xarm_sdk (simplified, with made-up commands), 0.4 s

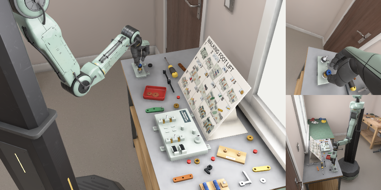R 620 -122 100, 3 0 -100, 100 2 3, 28, tips 19 33 149, 31 79 150, 8 80 150, -13 48 79. Base. Camera -578 -664 965, 70 31 -65, 37 -93 -5
arm.set_servo_cartesian([620.0, -122.0, 99.8, 178.6, 0.1, 91.0])
arm.set_gripper_position(204)
arm.move_thumb(19.4, 32.7, 148.8)
arm.move_index(31.0, 79.3, 150.2)
arm.move_middle(8.3, 79.7, 150.2)
arm.move_ring(-13.4, 48.4, 79.4)
base.move(0.0, 0.0, 0.0)

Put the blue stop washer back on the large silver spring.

arm.set_servo_cartesian([623.2, -120.9, 76.6, 178.6, 0.1, 91.0])
arm.set_gripper_position(143)
arm.move_thumb(19.4, 38.9, 147.8)
arm.move_index(30.0, 75.9, 149.2)
arm.move_middle(8.3, 76.2, 149.2)
arm.move_ring(-13.4, 48.4, 76.4)
base.move(-0.1, 0.0, 0.0)
